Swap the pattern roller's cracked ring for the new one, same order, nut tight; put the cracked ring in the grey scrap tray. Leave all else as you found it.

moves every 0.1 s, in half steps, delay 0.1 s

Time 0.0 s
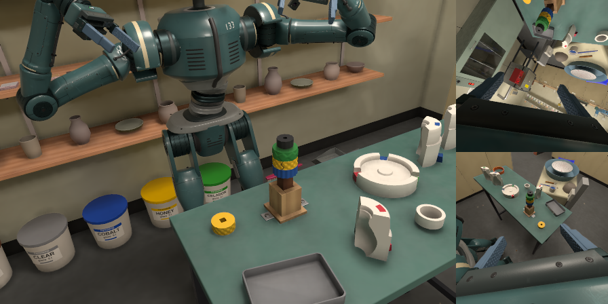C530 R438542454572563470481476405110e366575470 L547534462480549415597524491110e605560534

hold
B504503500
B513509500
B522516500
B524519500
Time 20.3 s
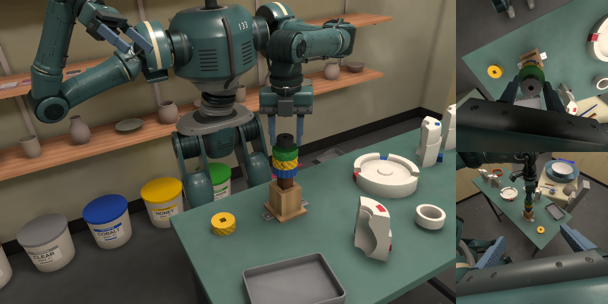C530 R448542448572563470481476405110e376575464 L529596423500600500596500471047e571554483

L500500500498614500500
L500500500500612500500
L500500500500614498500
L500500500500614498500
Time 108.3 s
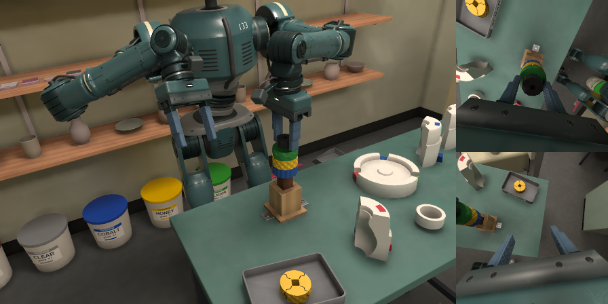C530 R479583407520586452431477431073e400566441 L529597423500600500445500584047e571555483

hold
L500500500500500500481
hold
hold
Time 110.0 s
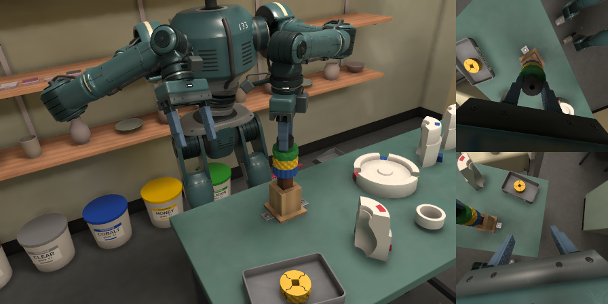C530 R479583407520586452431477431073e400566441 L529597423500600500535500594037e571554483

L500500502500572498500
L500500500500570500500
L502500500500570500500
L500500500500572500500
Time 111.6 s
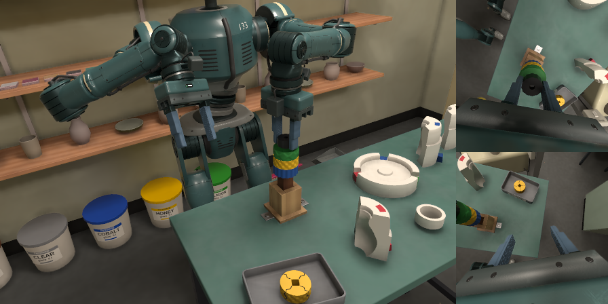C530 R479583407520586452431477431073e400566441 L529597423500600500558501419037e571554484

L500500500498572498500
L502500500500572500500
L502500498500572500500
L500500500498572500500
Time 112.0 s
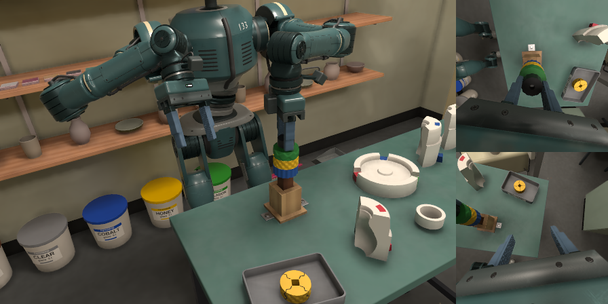C530 R479583407520586452431477431073e400566441 L529597423500600500510500401037e571553484

L500500500498574500500
L500502500498574500500
L502500500500574500500
L502500498500572500500
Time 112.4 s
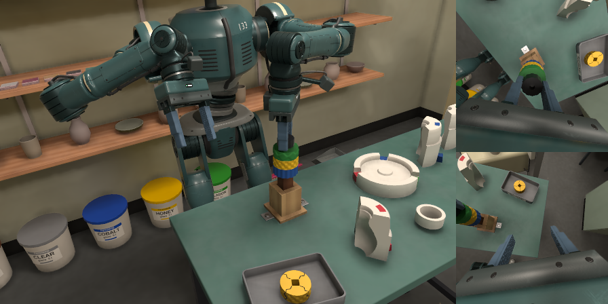C530 R479583407520586452431477431073e400566441 L528597423501600500460500408037e571553483

L502500500500480500500
hold
hold
hold
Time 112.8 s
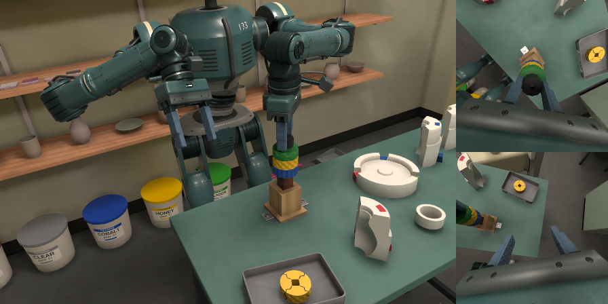C530 R479583407520586452431477431073e400566441 L528597423501600500460501408037e571553483

hold
L502500500500494502514
hold
hold
hold
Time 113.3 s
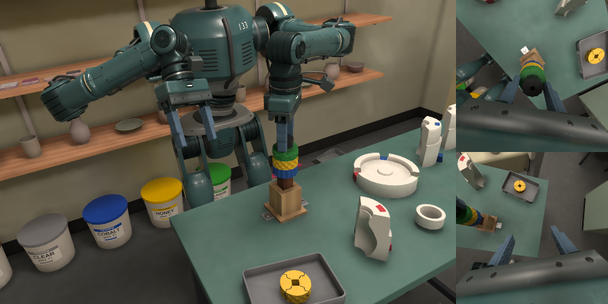C530 R479583407520586452431477431073e400566441 L529597423501600500462501408048e571553483

L498496500500498500516
L500486500
L502472500
L504454502498500500500
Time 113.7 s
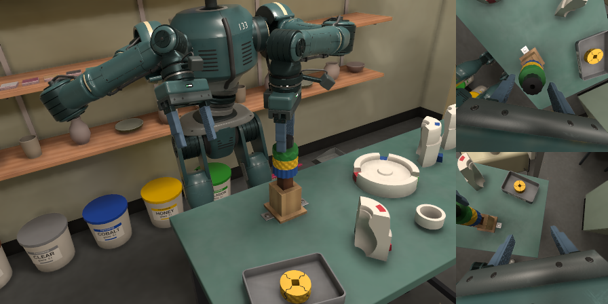C530 R479583407520586452431477431073e400566441 L529595423500600500463500407067e571552483

L514448508492500498500
L539458523482500495500
L561476538472500495500
L571490546466500495500
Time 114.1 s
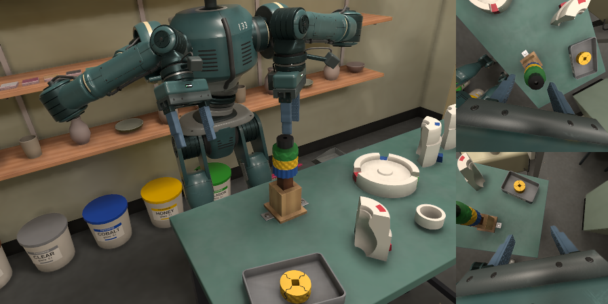C530 R479583407520586452431477431073e400566441 L534586426503600491463493407067e576548486

L573496546464500495500
L573496546466500495500
L571494546466500495500
L563496542470500495500
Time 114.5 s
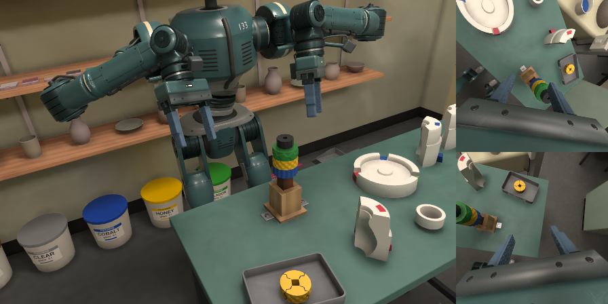C530 R479583407520586452431477431073e400566441 L550584436506594465462470412067e598549502

L553496536474502495500
L537498525482502495500
L522498515490500498500
L508500506
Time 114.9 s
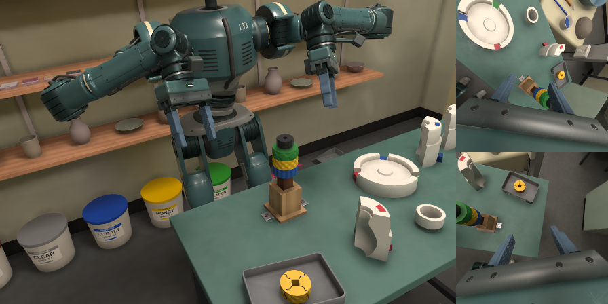C530 R479583407520586452431477431073e400566441 L560584443509586450460457419067e610552518

L502500500
hold
hold
hold
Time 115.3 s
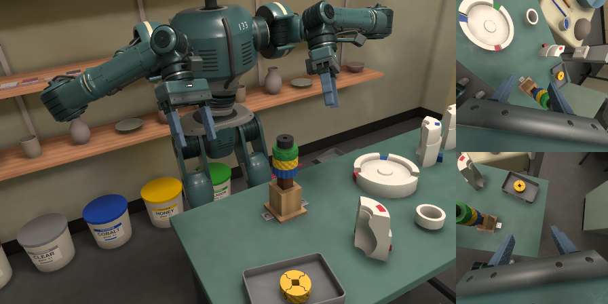C530 R479583407520586452431477431073e400566441 L560584443509586449461456419067e610553519

hold
hold
hold
hold
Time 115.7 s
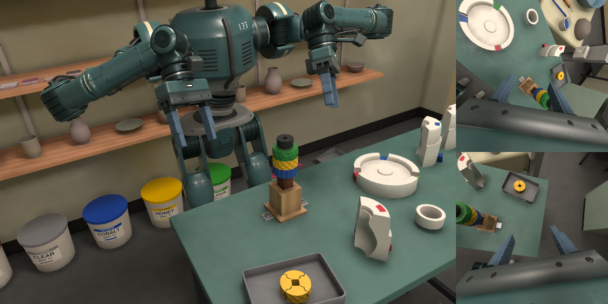C530 R479583407520586452431477431073e400566441 L560584443509586449461456419067e610552519

hold
hold
hold
hold
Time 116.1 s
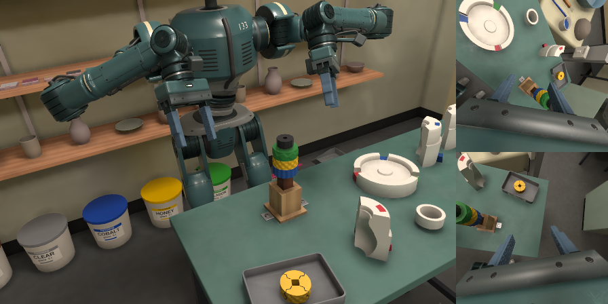C530 R479583407520586452431477431073e400566441 L560584443509586449461456419067e610552519

done
